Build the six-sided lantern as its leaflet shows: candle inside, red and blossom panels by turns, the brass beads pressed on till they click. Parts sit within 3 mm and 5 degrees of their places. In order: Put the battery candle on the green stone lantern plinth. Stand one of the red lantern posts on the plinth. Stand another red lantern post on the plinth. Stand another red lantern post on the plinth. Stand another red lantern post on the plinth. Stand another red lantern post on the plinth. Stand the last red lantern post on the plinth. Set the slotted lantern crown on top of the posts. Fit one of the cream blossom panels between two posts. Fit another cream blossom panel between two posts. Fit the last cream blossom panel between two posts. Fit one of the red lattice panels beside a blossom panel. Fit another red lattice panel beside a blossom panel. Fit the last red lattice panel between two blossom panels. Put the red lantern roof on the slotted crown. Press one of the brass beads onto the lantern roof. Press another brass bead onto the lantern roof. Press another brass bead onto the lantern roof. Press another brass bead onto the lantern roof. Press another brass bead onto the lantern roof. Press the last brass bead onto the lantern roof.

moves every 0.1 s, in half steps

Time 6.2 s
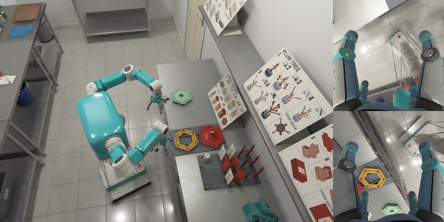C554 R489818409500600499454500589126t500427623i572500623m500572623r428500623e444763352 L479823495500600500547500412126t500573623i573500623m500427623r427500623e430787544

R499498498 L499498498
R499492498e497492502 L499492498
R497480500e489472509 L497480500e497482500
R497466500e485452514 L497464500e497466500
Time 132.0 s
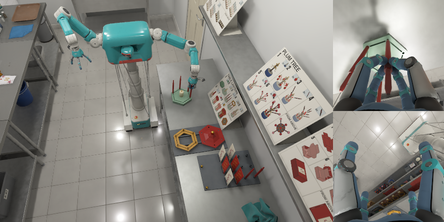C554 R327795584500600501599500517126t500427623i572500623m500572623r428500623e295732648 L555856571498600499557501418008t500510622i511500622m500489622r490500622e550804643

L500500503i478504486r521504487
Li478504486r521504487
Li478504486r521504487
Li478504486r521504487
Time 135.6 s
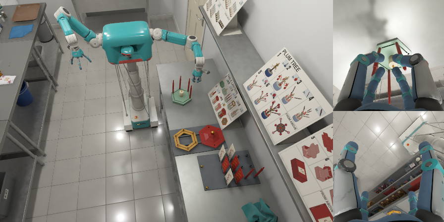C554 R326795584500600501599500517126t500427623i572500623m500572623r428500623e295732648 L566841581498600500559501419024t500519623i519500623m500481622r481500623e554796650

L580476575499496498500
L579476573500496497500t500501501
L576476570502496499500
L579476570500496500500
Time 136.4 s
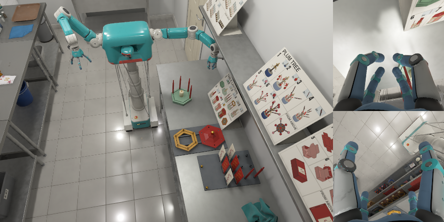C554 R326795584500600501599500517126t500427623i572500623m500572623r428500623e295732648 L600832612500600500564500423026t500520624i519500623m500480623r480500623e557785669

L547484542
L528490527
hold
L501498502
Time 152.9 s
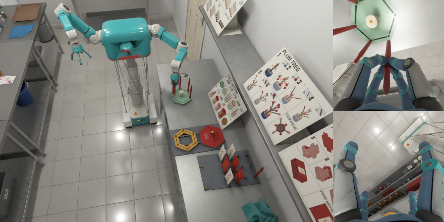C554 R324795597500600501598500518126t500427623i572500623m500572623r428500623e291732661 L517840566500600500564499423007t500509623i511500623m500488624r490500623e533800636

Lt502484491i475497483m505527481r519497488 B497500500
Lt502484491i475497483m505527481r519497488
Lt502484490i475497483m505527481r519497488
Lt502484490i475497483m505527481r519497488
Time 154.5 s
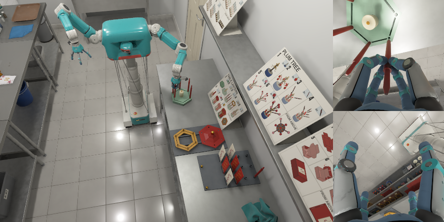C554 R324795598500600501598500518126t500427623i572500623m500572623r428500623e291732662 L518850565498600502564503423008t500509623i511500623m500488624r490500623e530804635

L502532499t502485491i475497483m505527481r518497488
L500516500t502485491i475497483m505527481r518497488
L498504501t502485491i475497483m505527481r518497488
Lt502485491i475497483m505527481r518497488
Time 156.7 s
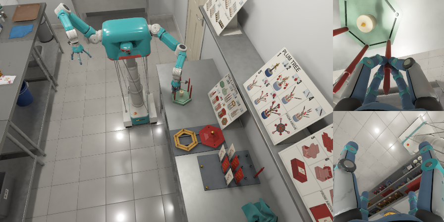C554 R324795598500600501598500518126t500427623i572500623m500572623r428500623e291732662 L519858565498600502564503423008t500509623i511500623m500488624r490500623e530808635

L500508500t502485491i475497483m505527481r518496489
L500508500t502485491i475497483m506527481r518496489
L501508502t502485491i475497483m506527481r518496489
L501506502t502485491i475497482m506527481r518496489
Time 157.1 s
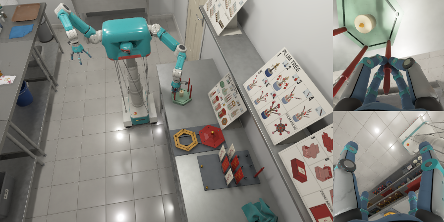C554 R324795598500600501598500518126t500427623i572500623m500572623r428500623e291732662 L519861565497600502564504423008t500509623i511500623m500488624r490500623e529809635

Lt502485491i475497482m506527481r518496489
Lt502485491i475497482m506527481r518496489
Lt502485491i475497483m506527481r518496489
Lt502485491i475497483m506527481r518496489
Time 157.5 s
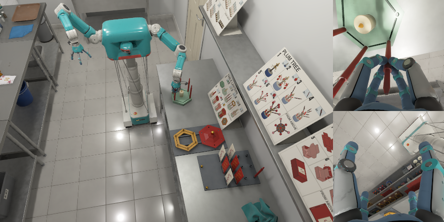C554 R324795598500600501598500518126t500427623i572500623m500572623r428500623e291732662 L519861565497600502564504423008t500509623i511500623m500488624r490500623e529809635

Lt501491496i485498492m502516491r510498495
L500498500500498500500t500499500i498500500m500502500r501500500
L500496500500496500500t500501500i501500500m500499500r499500500
L500496503t500502500i502500500m500498500r498500500
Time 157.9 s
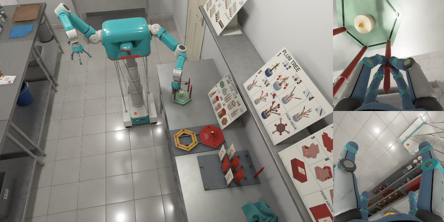C554 R323795598500600501598500518126t500427623i572500623m500572623r428500623e291732662 L519861565497600502565504424010t500510624i512500624m500487624r489500623e529809635

L500482503500498500500t500503499i503500499m500497499r497500499
L501454502500500500500t500508499i507500499m500494499r493500499
L505428504500504500500t500508499i508500499m500493499r492500500
L514414512500506500500i505500500m500495500r494500501
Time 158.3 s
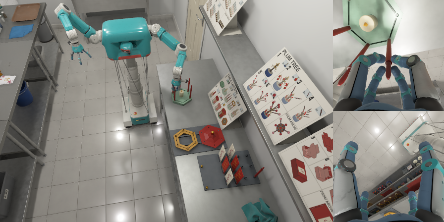C554 R324795598500600501598500518126t500427623i572500623m500572623r428500623e291732662 L519852565497600503565504424021t500517623i518500623m500482623r484500622e530805635

L533418523500508500500m500498500r497500501
L560438539500512500500
L581456549498514501500i499500500
L586462553498514501500
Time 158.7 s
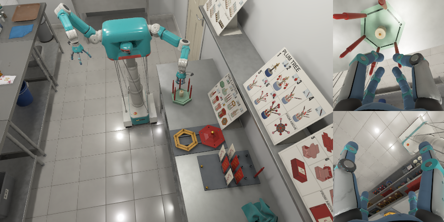C554 R323795598500600501598500518126t500427623i572500623m500572623r428500623e291732662 L531838572497600502558503419026t500520623i520500623m500480623r481500623e537798642

L583462552499514498500
L582460551499514498500
L582460551500514500500
L583462552500514500500
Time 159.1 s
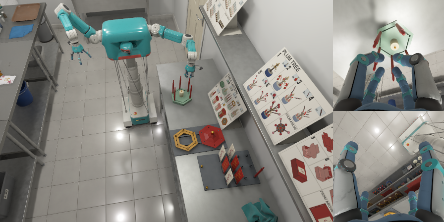C554 R323795598500600501598500518126t500427623i572500623m500572623r428500623e291732662 L550830584497600502549503413026t500520623i519500623m500480623r481500623e544792653

L583462552499514498500
L583462552499514498500
L579466558500514500500
L574474564500514500500
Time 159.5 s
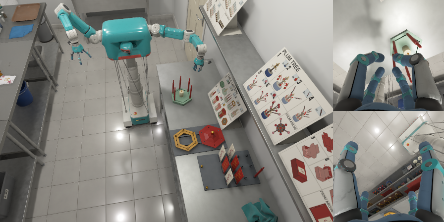C554 R323795598500600501598500518126t500427623i572500623m500572623r428500623e291732662 L568823596498600501540502408026t500520623i519500623m500480623r481500623e548787662

L570484572499514498500
L564494584499514498500
L557500587499516498500
L554502587499516498500
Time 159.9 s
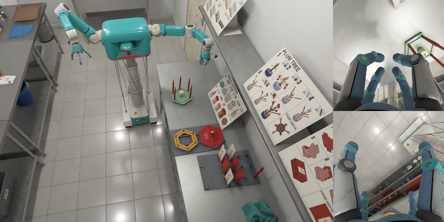C554 R324795598500600501598500518126t500427623i572500623m500572623r428500623e291732662 L582821613499600501529501404026t500520623i519500623m500480623r481500623e552784676

L554504590500514500500
L554504590500514500500
L554504590500514500500
L554504590499514498500
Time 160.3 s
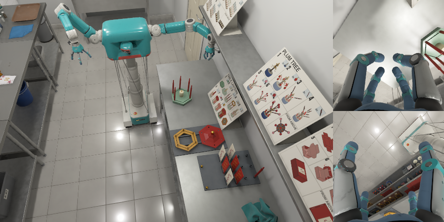C554 R324795598500600501598500518126t500427623i572500623m500572623r428500623e291732662 L594822633499600501518501402026t500520623i519500623m500480623r481500623e552778690

L555506589499514498500
L555506589500514500500
L551506587500512500500
L550504582499512498500
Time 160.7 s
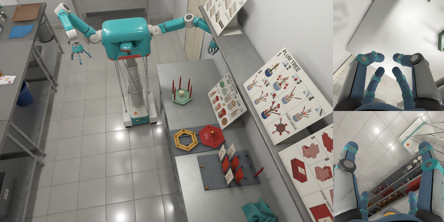C554 R324795598500600501598500518126t500427623i572500623m500572623r428500623e291732662 L606824652499600500508500400026t500520623i519500623m500480623r481500623e550773698

L544502574500512497500
L533502556500510500500
L521502534500506500500
L509500516
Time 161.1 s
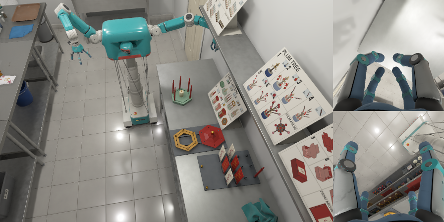C554 R324795598500600501598500518126t500427623i572500623m500572623r428500623e291732662 L614825665500600500501500400026t500520623i519500623m500480623r481500623e550773699

hold
hold
hold
hold
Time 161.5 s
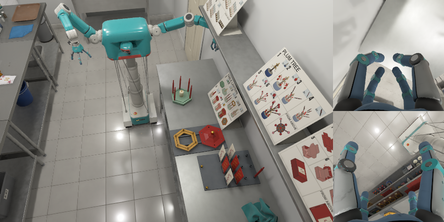C554 R323795598500600501598500518126t500427623i572500623m500572623r428500623e291732662 L614825665500600500501500400026t500520623i519500623m500480623r481500623e550773699

B503500500
B508500500
B512500500
B516500500
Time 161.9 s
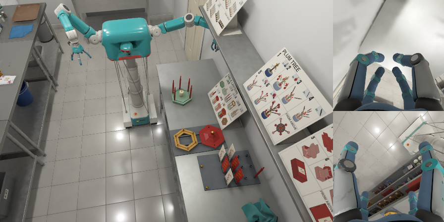C554 R324795595500600501598500518126t500427623i572500623m500572623r428500623e292732659 L614825663500600500501500400026t500520623i519500623m500480623r481500623e551773696

B521500500
B525500500
B528500501
B532500501
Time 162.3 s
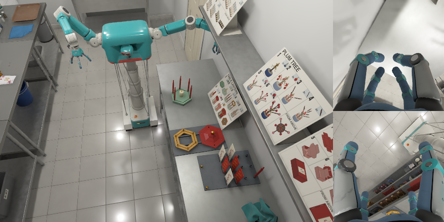C554 R326795587500600500598500518126t500427623i572500623m500572623r428500623e294732648 L616825654500600500501500400026t500520623i519500623m500480623r481500623e552773686

B536500501
B540500501
B544500501
B547500501
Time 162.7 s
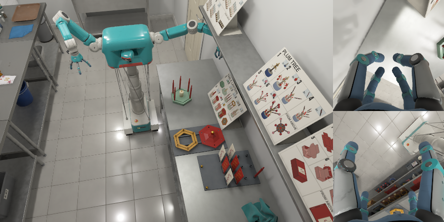C554 R329795568500600501598500518126t500427623i572500623m500572623r428500623e297732631 L619825635500600500501500400026t500520623i519500623m500480623r481500623e556773668

B550500501
B554500502
B557500502
B559500502
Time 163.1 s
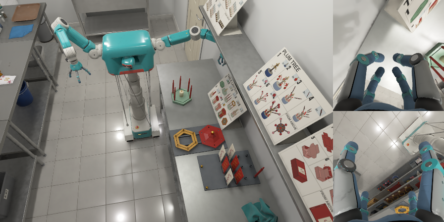C554 R333795544500600500598500518126t500427623i572500623m500572623r428500623e301732607 L624825611500600500501500400026t500520623i519500623m500480623r481500623e560773645

B561501502
B564501502
B566501500
B567501499
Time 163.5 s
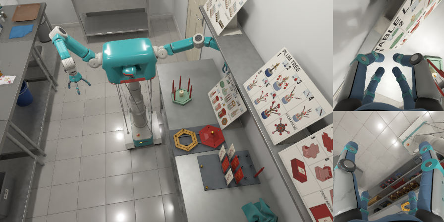C554 R339795516500600501598500519126t500427623i572500623m500572623r428500623e307732579 L629825585500600500502500400026t500520623i519500623m500480623r481500623e565773618

B569501499
L500498503 B572500499
B572500499
B573500499
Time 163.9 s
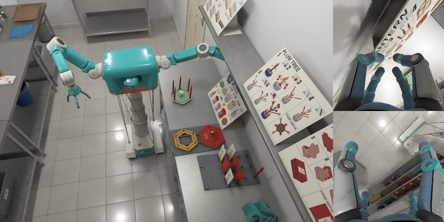C554 R344795489500600501598500519126t500427623i572500623m500572623r428500623e312732548 L634825558500600500502500400026t500520623i519500623m500480623r481500623e571773588

B573500499
B574500499
B574500500
B573500500
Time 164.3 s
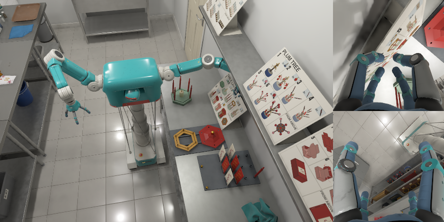C554 R351795452500600501598500519126t500427623i572500623m500572623r428500623e319732515 L641825522500600500502500400026t500520623i519500623m500480623r481500623e577773555

B574500500
B574500500
B573500501
B571500501
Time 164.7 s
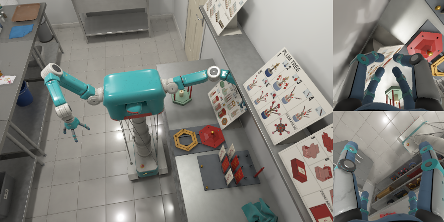C554 R358795420500600501598500519126t500427623i572500623m500572623r428500623e325732483 L647825490500600500502500400026t500520623i519500623m500480623r481500623e583773523

B570500501
B568500501
B567500501
B565500502
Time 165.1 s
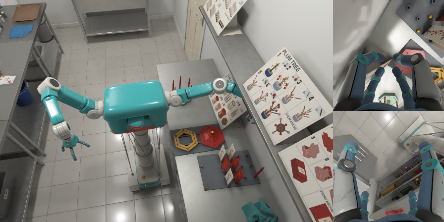C554 R363795390500600501598500519126t500427623i572500623m500572623r428500623e331732454 L653825460500600500502500400026t500520623i519500623m500480623r481500623e589773494

B563501502
B560501501
B557501498
B554501497
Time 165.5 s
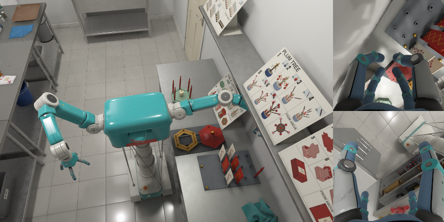C554 R369795366500600501598500520126t500427623i572500623m500572623r428500623e336732426 L658825438500600500503500400026t500520623i519500623m500480623r481500623e594773468

B551500498
B548500498
B545500498
B541500498
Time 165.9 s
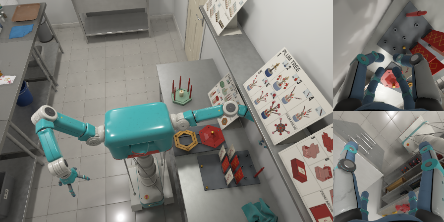C554 R373795344500600501598500520126t500427623i572500623m500572623r428500623e340732405 L662825416500600500503500400026t500520623i519500623m500480623r481500623e598773447

B538500498
B534500498
B529500498
B526500498
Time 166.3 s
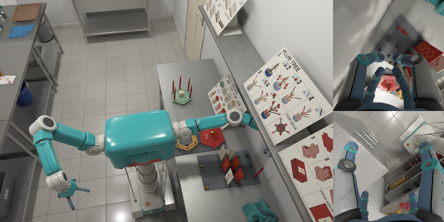C554 R376795326500600501598500520126t500427623i572500623m500572623r428500623e343732390 L666825399500600500503500400026t500520623i519500623m500480623r481500623e601773432

B522500498
B517500499
B513500499
B509500499
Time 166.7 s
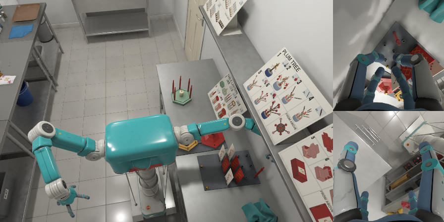C554 R378795319500600501598500520126t500427623i572500623m500572623r428500623e345732382 L667825391500600500503500400026t500520623i519500623m500480623r481500623e603773424

B505500499
hold
hold
hold
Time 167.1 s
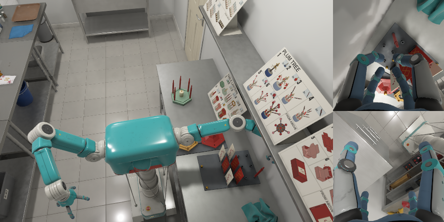C554 R378795318500600501598500519126t500427623i572500623m500572623r428500623e345732381 L667825389500600500502500400026t500520623i519500623m500480623r481500623e603773423

hold
hold
L497518482
L492538466500502500500
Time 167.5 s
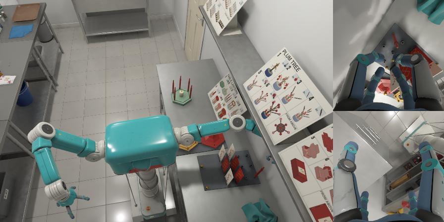C554 R378795318500600501598500519126t500427623i572500623m500572623r428500623e345732381 L667826388500600500503500400026t500520623i519500623m500480623r481500623e603774422

L490550454
L491550452500502500500
L490544457
L494532469499502498500
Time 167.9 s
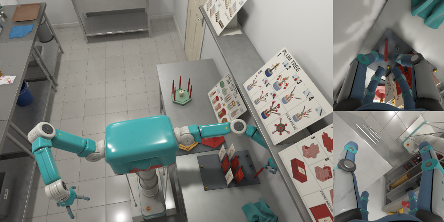C554 R378795318500600501598500519126t500427623i572500623m500572623r428500623e345732381 L665838378500600500501500400026t500520623i519500623m500480623r481500623e605780419

L496516485
hold
hold
hold
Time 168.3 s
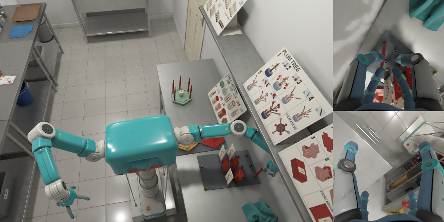C554 R378795318500600501598500519126t500427623i572500623m500572623r428500623e345732381 L665840376501600500500500400026t500520623i519500623m500480623r481500623e605781418

hold
B492500500
B480500499
B475500500
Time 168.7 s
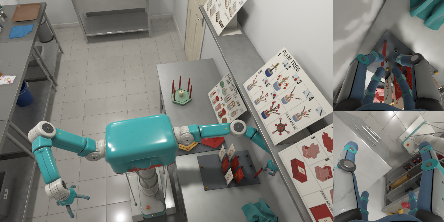C554 R377795321500600501598500519126t500427623i572500623m500572623r428500623e344732386 L664840378500600500500500400026t500520623i519500623m500480623r481500623e605781422

B480500501
hold
hold
hold
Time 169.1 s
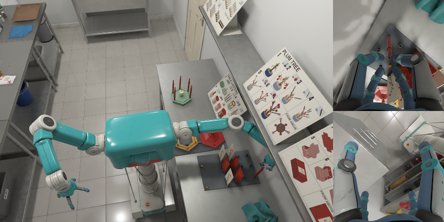C554 R376795328500600500598500519126t500427623i572500623m500572623r428500623e343732391 L663840385501600499500499400026t500520623i519500623m500480623r481500623e604781426

hold
hold
hold
hold
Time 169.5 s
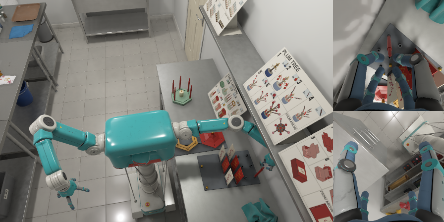C554 R376795328500600500598500519126t500427623i572500623m500572623r428500623e343732391 L663840385501600499500499400026t500520623i519500623m500480623r481500623e604781427

hold
hold
hold
L496524505 B500500500
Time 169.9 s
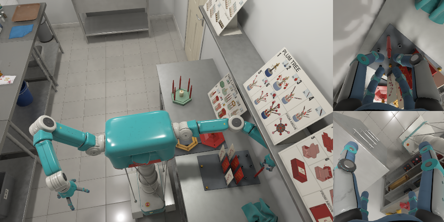C554 R376795328500600501598500519126t500427623i572500623m500572623r428500623e343732391 L663840385501600500500500400026t500520623i519500623m500480623r481500623e604781426

L495554504
L495568504
L498570504
L498560504
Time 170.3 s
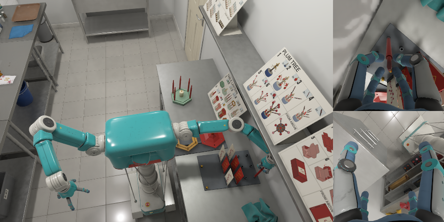C554 R376795327500600501598500519126t500427623i572500623m500572623r428500623e343732391 L662852385500600500500500400026t500520623i519500623m500480623r481500623e604785427

L498544501
L500522500
hold
hold
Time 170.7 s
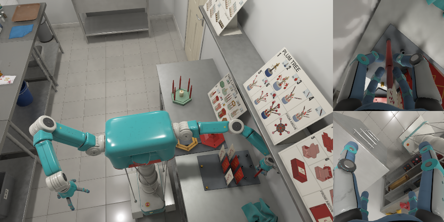C554 R376795327500600501598500519126t500427623i572500623m500572623r428500623e343732391 L662860385500600500500500400026t500520623i519500623m500480623r481500623e605788426

L498498501
hold
Lt500496500i497500500m500505500r505500500
Li496500500
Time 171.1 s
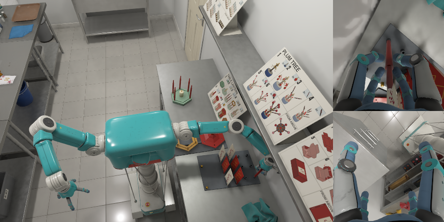C554 R376795327500600501598500519126t500427623i572500623m500572623r428500623e343732391 L662860386501600500500500400025t500520623i519500623m500481623r481500623e605788426

Lt500495500i496500500m500506499r506500499
Lt500495500i496500500m500506499r506500499
Lt500495500i496500500m500506500r506500500
Lt500495500i496500500
